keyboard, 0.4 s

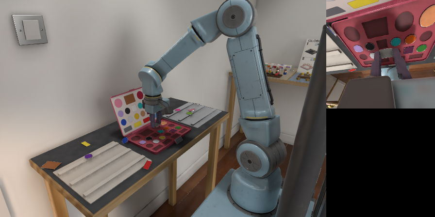R -41 381 768, -1 100 -1, 63 1 78, 25. Camera 441, 0 38 92, 100 1 0

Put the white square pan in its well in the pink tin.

> a4 f10 s9 x4
